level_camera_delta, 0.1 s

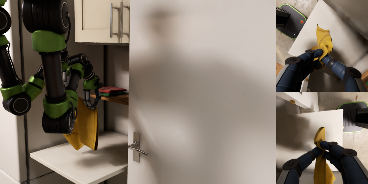R -218 304 1311, 4 100 3, -67 5 -74, 0, tips 0 -8 146, 12 4 147, -12 5 147. L -384 230 1461, 4 100 4, 19 -4 98, 0, tips 0 7 145, 12 -6 147, -12 -5 146. Camera 1492, 0 17 99, 100 -2 0

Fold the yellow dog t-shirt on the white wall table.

R500500500t500525486i500481490m500480489 L500500500t500475486i500519491m500518490
